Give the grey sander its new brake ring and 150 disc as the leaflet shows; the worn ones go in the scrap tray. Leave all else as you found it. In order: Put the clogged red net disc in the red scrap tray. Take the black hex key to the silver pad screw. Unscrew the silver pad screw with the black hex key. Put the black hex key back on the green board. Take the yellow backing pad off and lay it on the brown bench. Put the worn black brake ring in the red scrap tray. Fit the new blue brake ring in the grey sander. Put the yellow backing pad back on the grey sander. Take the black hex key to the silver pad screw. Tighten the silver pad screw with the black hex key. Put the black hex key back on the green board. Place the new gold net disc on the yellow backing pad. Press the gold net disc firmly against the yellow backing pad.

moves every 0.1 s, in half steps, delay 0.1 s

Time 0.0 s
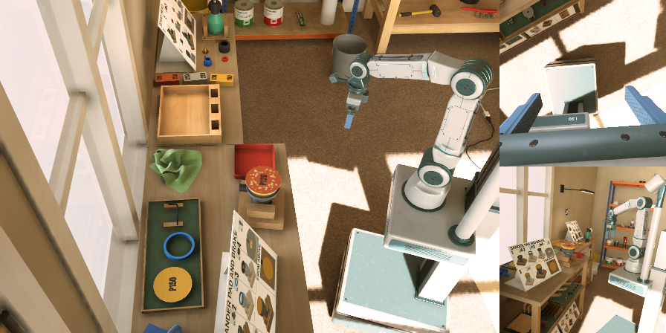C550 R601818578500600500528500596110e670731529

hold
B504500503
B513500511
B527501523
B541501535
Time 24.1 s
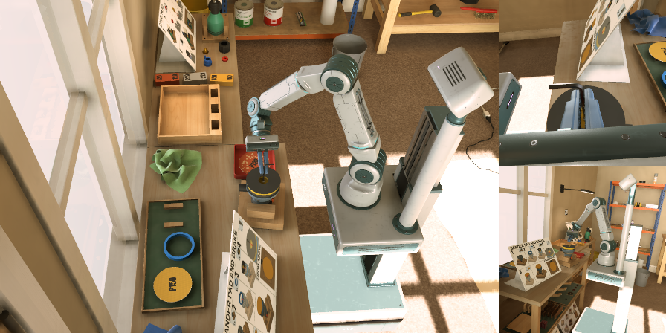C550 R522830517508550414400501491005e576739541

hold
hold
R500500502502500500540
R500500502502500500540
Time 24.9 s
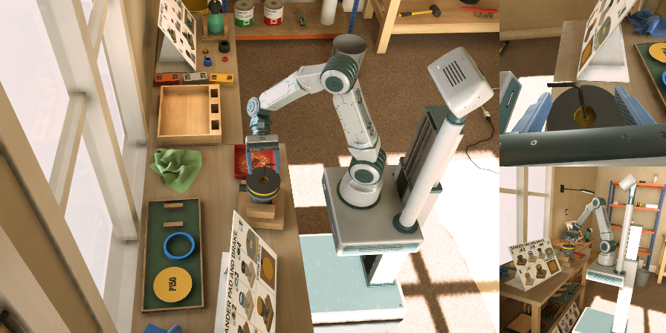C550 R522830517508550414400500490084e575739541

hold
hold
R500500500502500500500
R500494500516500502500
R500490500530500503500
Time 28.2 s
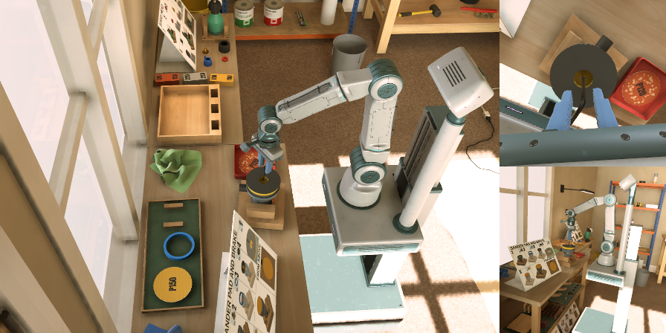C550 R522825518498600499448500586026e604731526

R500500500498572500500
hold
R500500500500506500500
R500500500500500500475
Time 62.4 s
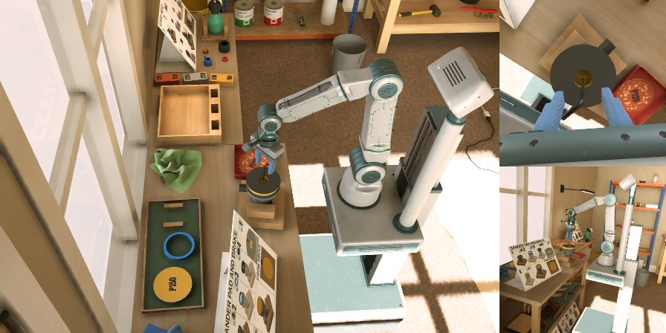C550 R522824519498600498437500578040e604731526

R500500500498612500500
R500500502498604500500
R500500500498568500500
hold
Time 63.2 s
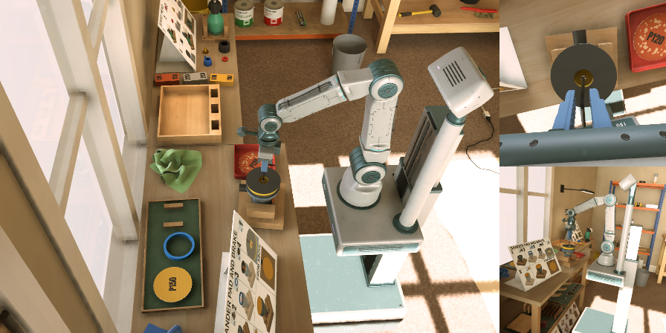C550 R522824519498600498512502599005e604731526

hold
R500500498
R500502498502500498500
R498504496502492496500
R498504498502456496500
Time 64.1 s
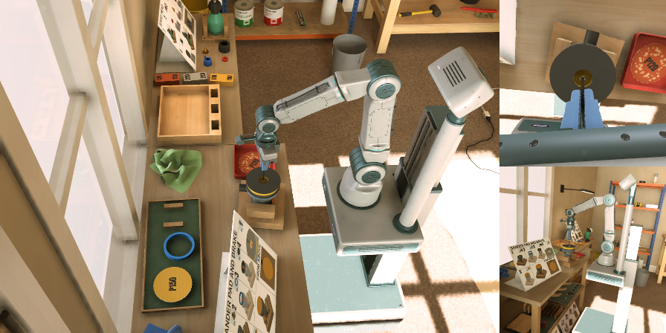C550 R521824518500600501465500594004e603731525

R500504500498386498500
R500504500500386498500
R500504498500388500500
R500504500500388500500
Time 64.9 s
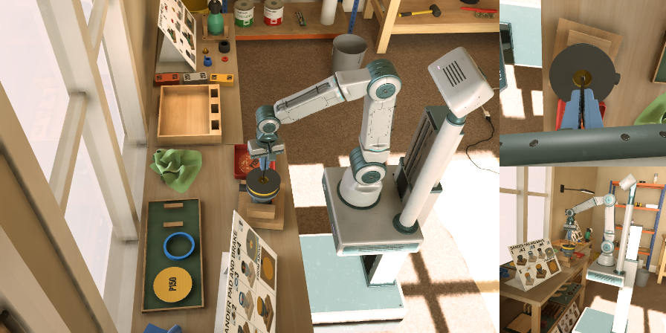C550 R521824518500600500406500465004e603731525

R500504500500386500500
R500504500500388500500
R498504500500394500500
R498504500500430500500
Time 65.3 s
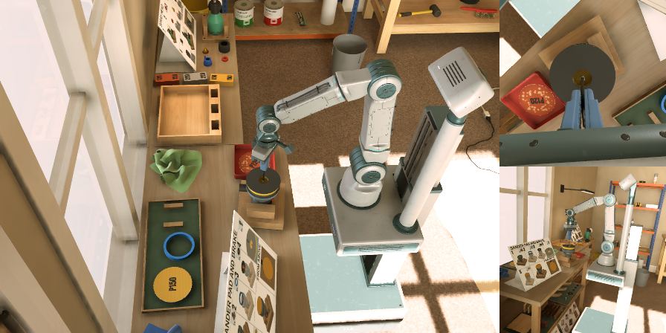C550 R522824518500600500458500409004e603731525

R498504500500470500500
hold
hold
R498504500500500502536
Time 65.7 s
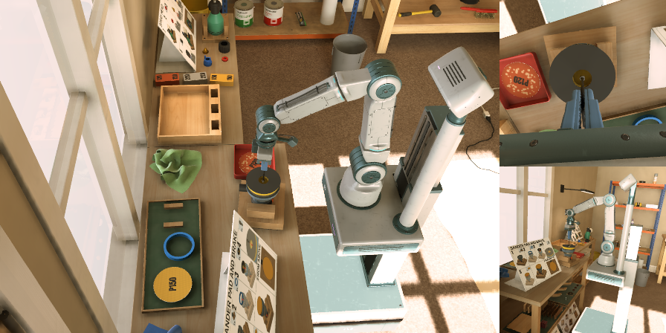C550 R522824518500600501488501401004e603731525

hold
hold
hold
R500500500500506500540
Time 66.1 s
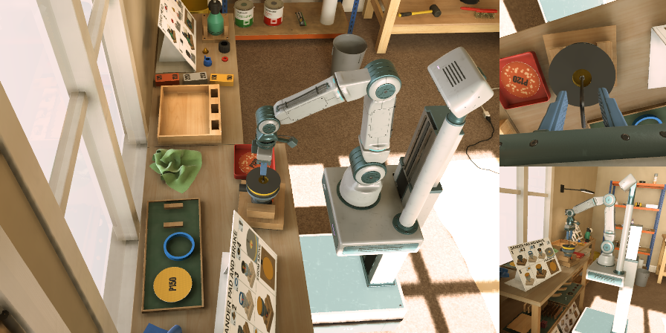C550 R521825518500600501488501401040e603731525

R500500500500542500540
R500500500500584500540
R500500500500608500500
R500500500500612502500
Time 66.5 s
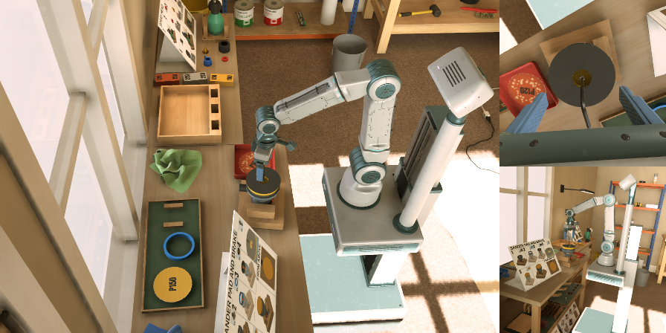C550 R521825518500600501470501405095e603731525

R500500500500612502500
R502500500500610500500
R500500502500610500500
R500500502500604500500
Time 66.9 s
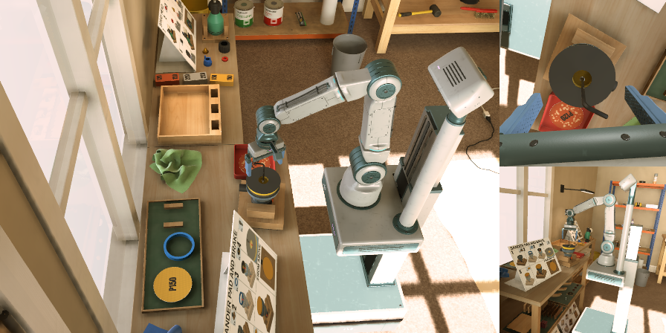C550 R521825518500600500407500463110e603731525

R500500500500568502500
R500500500500528500500
R500500500
hold
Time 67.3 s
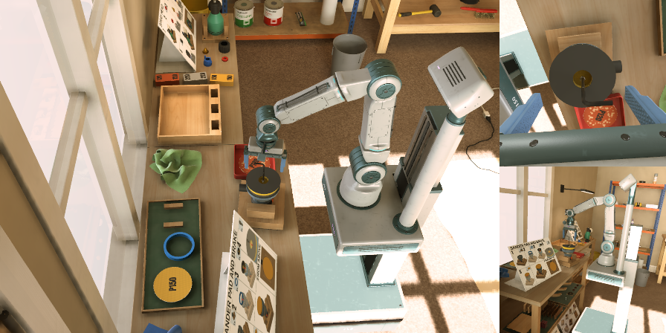C550 R521825518500600500401500512110e603731525

hold
R498498500500500496500
R496496500501508494500
R496498500501544494500
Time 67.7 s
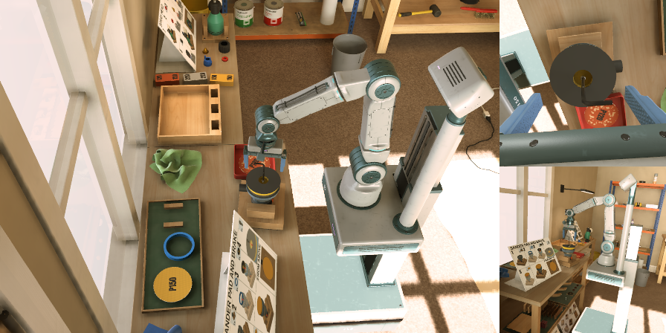C550 R521825518502600500401502512110e602731525

R498498500502584498460
R500500500504606500500
R500500500504610502460
R500500500504612500463
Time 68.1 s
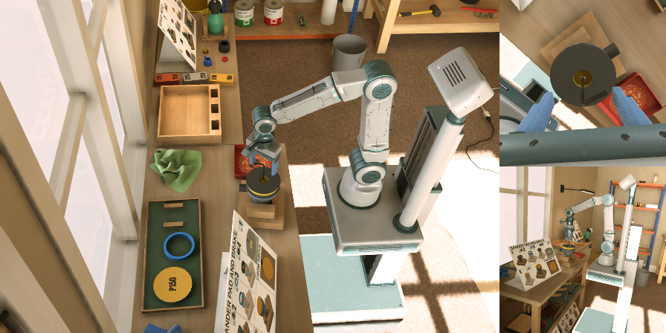C550 R521824518504600501424502564068e600731525

R500498500504612500460
R500500500504612500486
R500500500504604502500
R500500500502568500500
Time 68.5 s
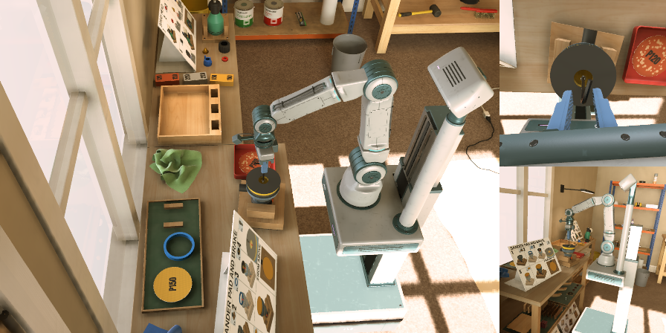C550 R521824518504600501482500598026e600731525

hold
R500500500500504500500
R500500500500500500474
hold
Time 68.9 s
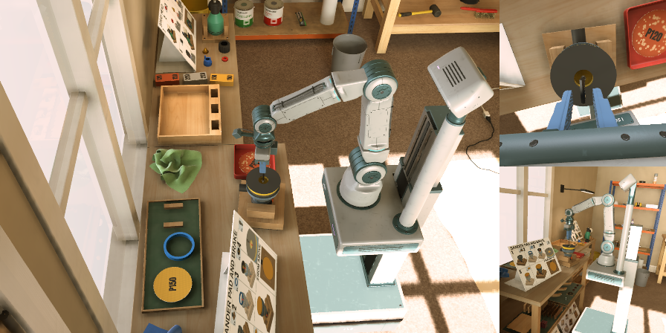C550 R521824518504600500512499599012e600731525

hold
hold
R500500500500500502500
R502502500500500504500
R504504500499492508500
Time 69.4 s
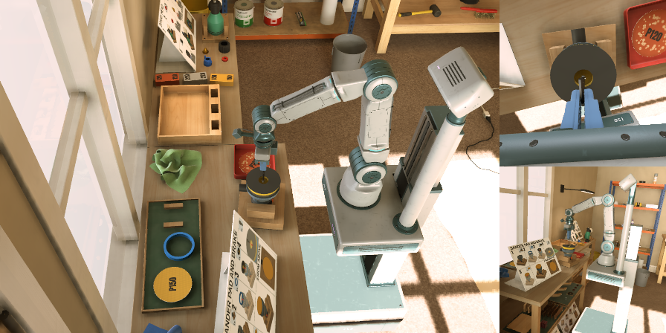C550 R521824518504600501512499599004e600731525

R504504500499456506500
R502504500500416502500
R500504500500394498500
R500504500500388498500
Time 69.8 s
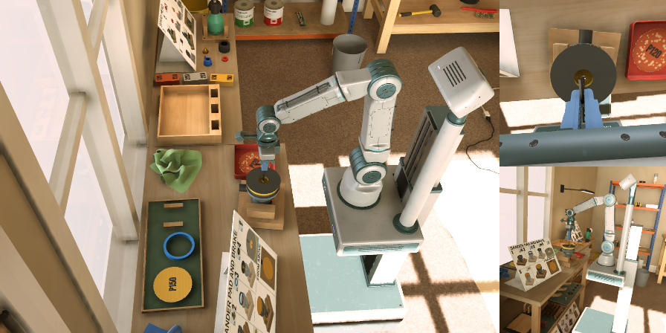C550 R521824518500600500484500599004e603731525

R500504500500386500500
R500504500500386500500
R498504500500386500500
R498504500500388500500
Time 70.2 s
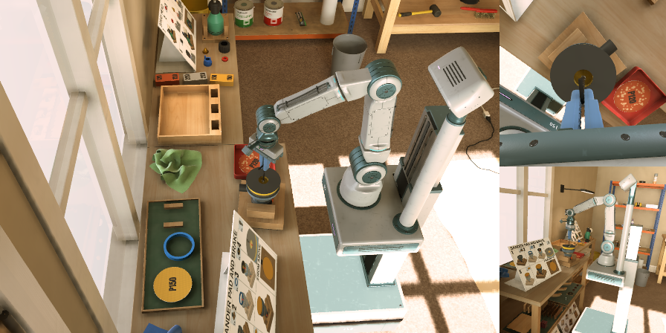C550 R522824518500600500419500559004e603731525

R498504500500388500500
R500504500498386500500
R498504500498386500500
R498504500500386500500
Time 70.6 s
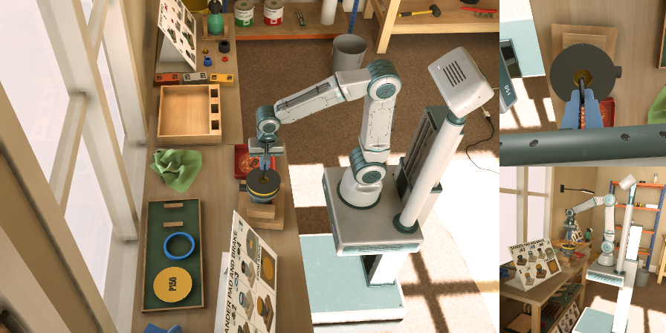C550 R522824518500600500401500484004e603731525

R498504500500386500500
R498504500500386500500
R498504500500388500500
R498504500500394500500
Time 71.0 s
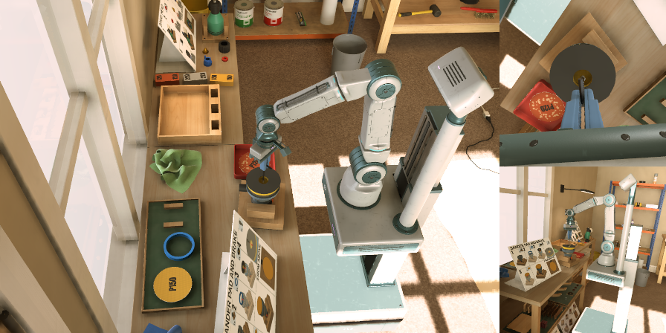C550 R522824518501600500442501419004e603731525

R498504500500430500500
R498504500498470502500
hold
hold
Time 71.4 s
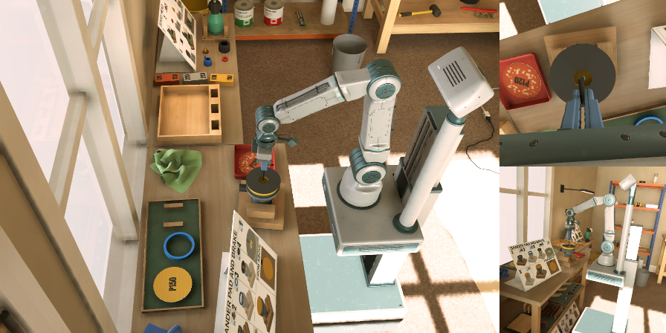C550 R522824518501600501488501401004e603731525

R498504498500500500536
hold
hold
hold
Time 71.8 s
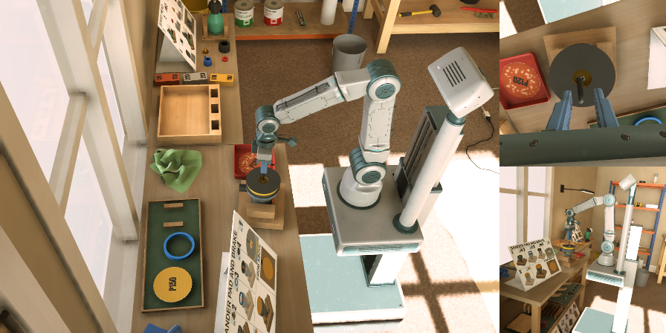C550 R521825518501600500488500401041e602731525

R500500500500506502540
R500500500500544502540
R500500500500584500540
R500500502500606500500
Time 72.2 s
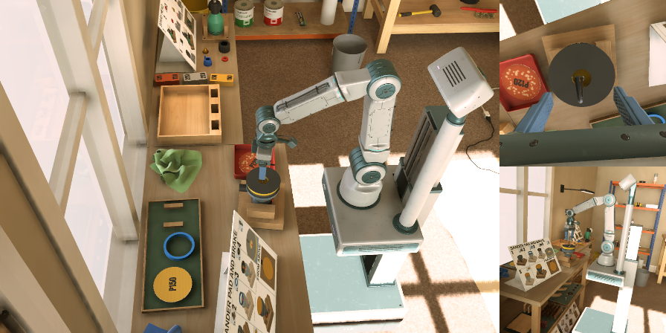C550 R521825518500600500477500403080e603731525

R500500502500610500500
R500500500500612500500
R500500498500612500500
R500500500500612500500
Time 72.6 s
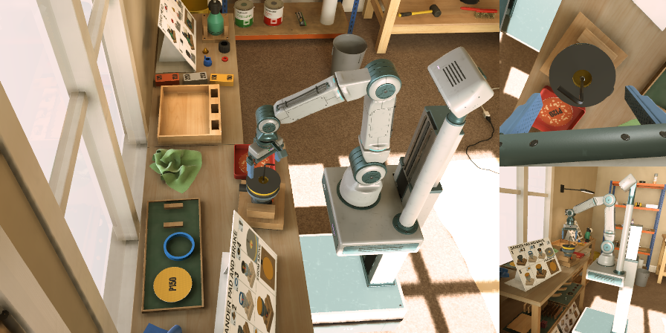C550 R521825518500600500422500437110e603731525

R500500500500604500500
R500500500500568500500
R500500500502528500500
hold
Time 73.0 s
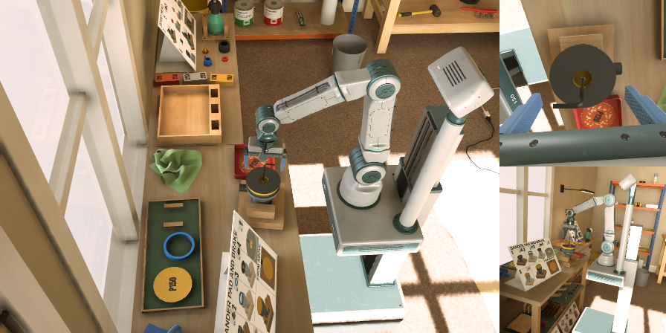C550 R521825518500600500400500510110e603731525

hold
R500504498484500502480
R500508498469502505500
R500510498463502508500
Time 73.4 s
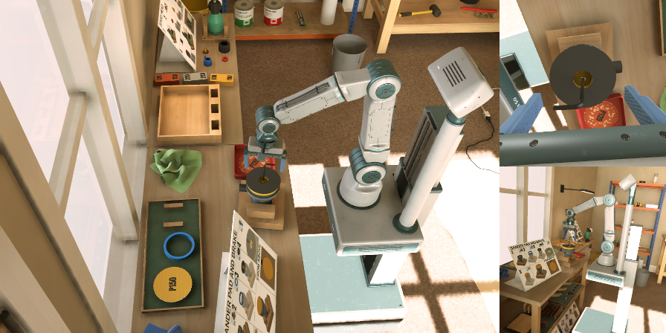C550 R521825518500600497401500512095e603731526

R500508496463502508500
R500508496461502508500
R500506498461502508500
R500506498461502508500
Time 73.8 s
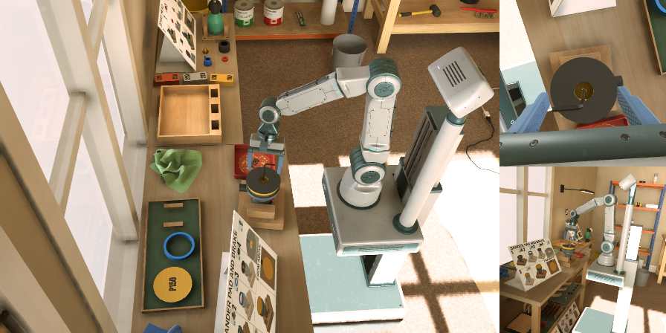C550 R521827517495597475401499514090e604731527

R500504496463502506500
R500506498463504506500
R498504498463504506500
R500504498461502508500
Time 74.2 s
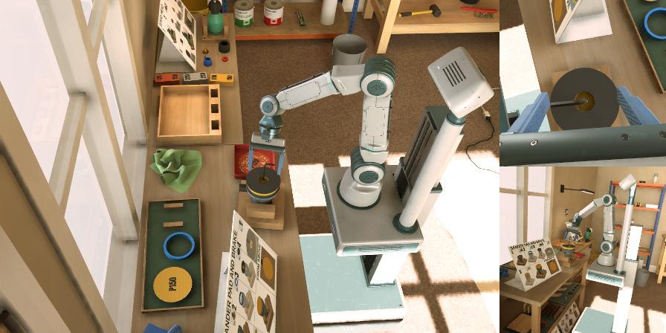C550 R521828517490584447401498516090e600731529

R500502498461502508480
R500504500461502508500
R500502500463502506460e458512529
R500502500463502506466
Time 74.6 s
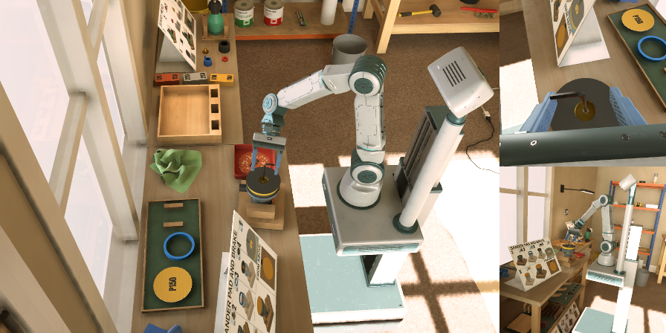C550 R521828517485569429402498518070e593733532

R500500502465502506500
R500500500477502505500
hold
R502500498498500500500
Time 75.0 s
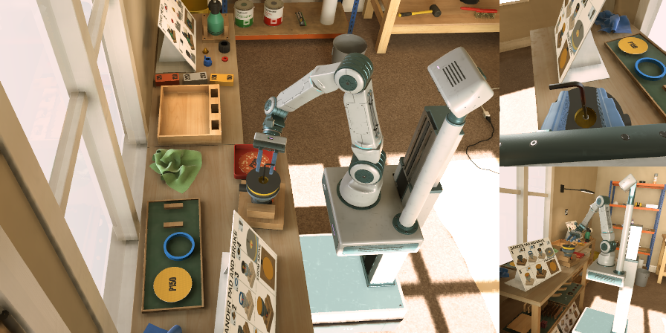C550 R521829517482549415402498520036e585735538

R500500500500500498464
hold
R500500500500500500500
hold
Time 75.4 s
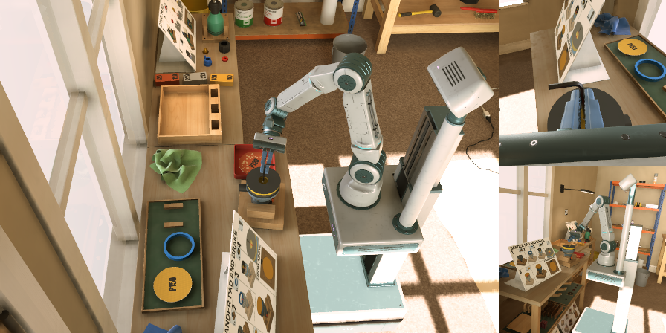C550 R521829517481547414402498521005e585736538

R502500500500498500500
R502500500502484498500
R502500498502468498500
R500500498504460496500
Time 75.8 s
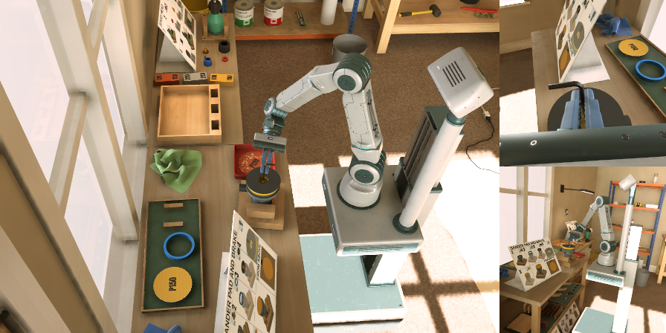C550 R521829517484548414401498517005e584736538

R500500500504460496500
R500500500504466498500
R500498502500470500500
R502496500500472500500
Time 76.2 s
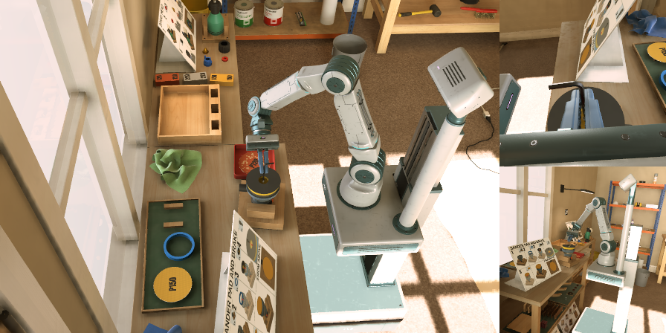C550 R522829517509550414401501490005e575739540

R500496500500474500500
R500498500500478502500
R500498502500482502500
R500498502500488502500
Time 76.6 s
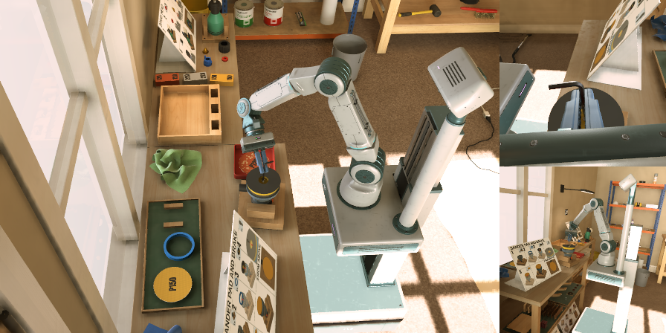C550 R522828517524550417404501473005e570742540

hold
hold
R498494500
R498486500
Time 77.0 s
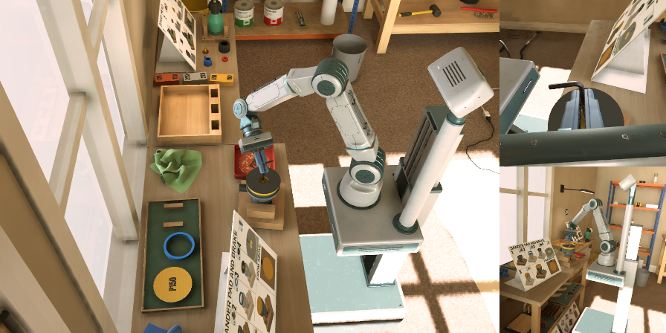C550 R522828517529550418406500466005e569742540

R500466500
R496448500502502498500
R468440496505506493500
R437446491510510487500
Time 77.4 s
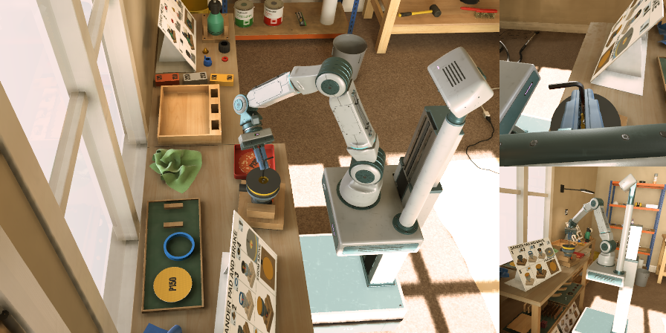C550 R522822517528550418406500467005e572740539

R417464488514516482500
R413480488519520478500
R413490488521524476500
R411496488521526476500
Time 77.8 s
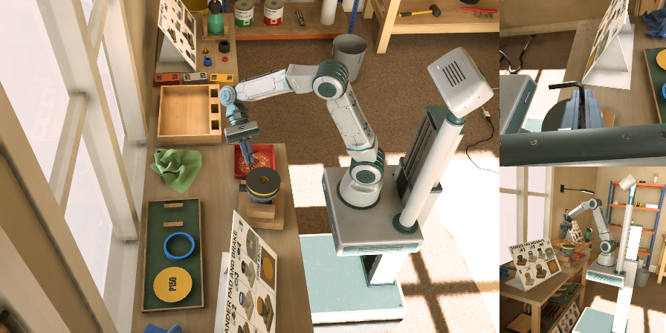C550 R507814515527555421404514477005e568743538

R411498488521528476500e449530484
R411500490521528478500e448534482
R411502488521528478500
R411506488519528478500
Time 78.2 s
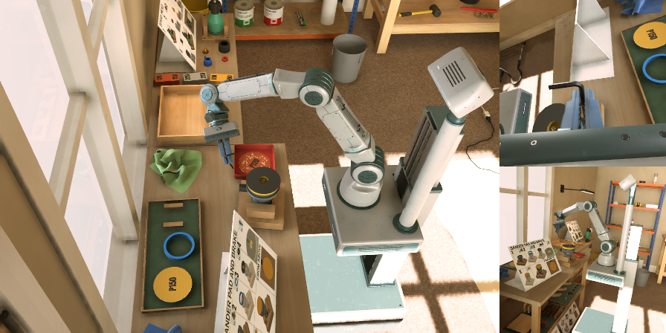C550 R489813512523562425406533498005e557749535

R413512490519530478500
R413520490518530480500
R417530490518530480500
R425536491519534476500
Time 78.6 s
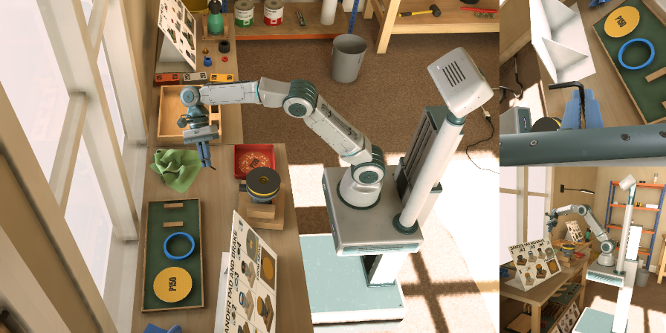C550 R471815510519569430414546521005e546759533

R452528495519554458500
R480512498519574438500
R498500502519586426500
R500500502519588422500
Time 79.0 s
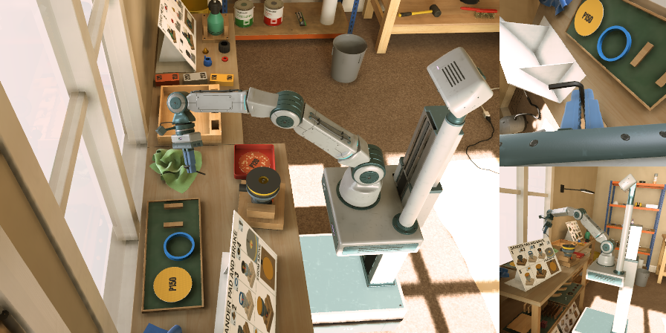C550 R461821509516573434436559549005e538767531

R500502500519586422500e496504479
R502500500517586421500
R500498500517586421500
R496504502519584426500
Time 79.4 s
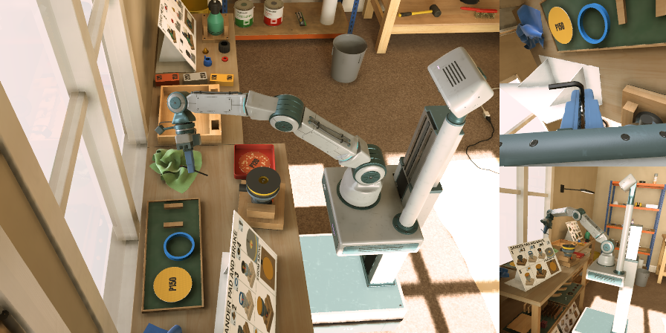C550 R461821509516573434522563575005e537768527

R478526497518566446500
R458552495518546468500
R450572494516536480500
R456580497516534482500
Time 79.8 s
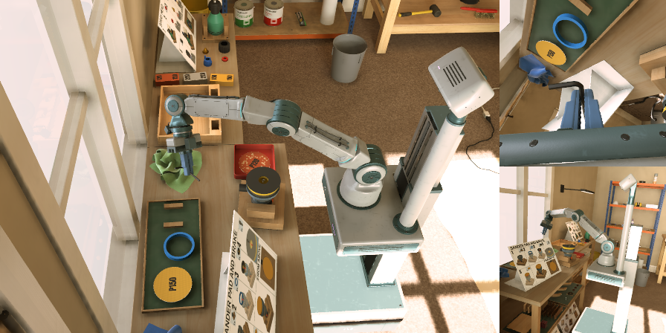C550 R458824508515574435572537559005e534772525

R468582498514534483500
R474586499514534483500
R480588500516534484500e483534474
R482588500516534484500e485536472
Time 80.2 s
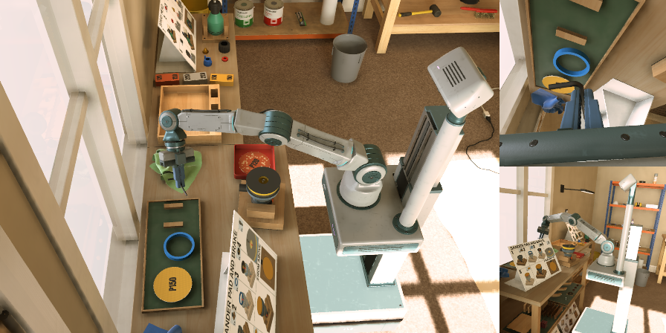C550 R450842508510580441589519541005e529781523

R482588500514534485500
R484588502512534485500
R484592500511530489500
R484594498509524491500
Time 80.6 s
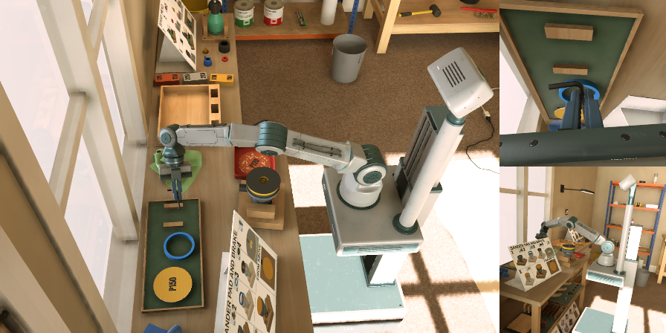C550 R446860508506585447598505519005e526788518

R490580499
R496560502502506498500
R500538502
R500524500500500500519
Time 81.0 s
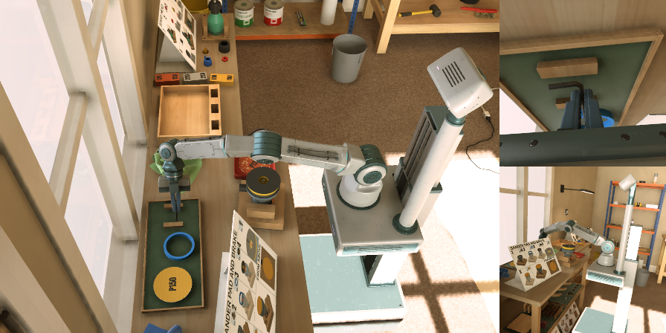C550 R444877508504587450600500508005e523796517

R500514500
hold
hold
R500492504500500500506
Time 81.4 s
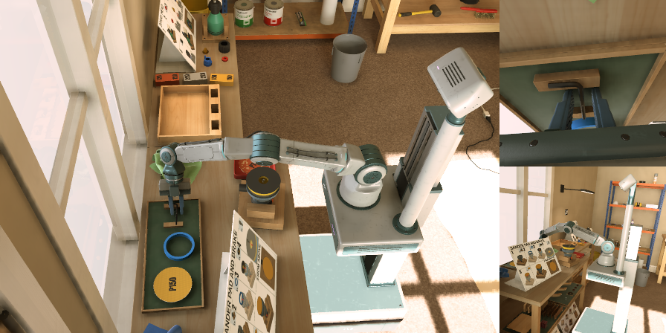C550 R444881508505586450600500508024e522798517

R497460522
R498432538
R498442534
R500478514500500500500
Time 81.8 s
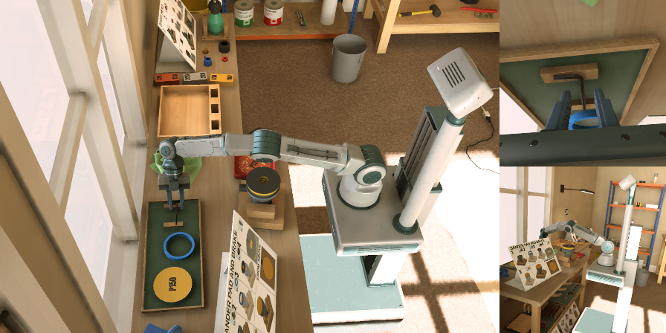C550 R443873511504587450600500508030e523795520

R500500500
hold
hold
hold
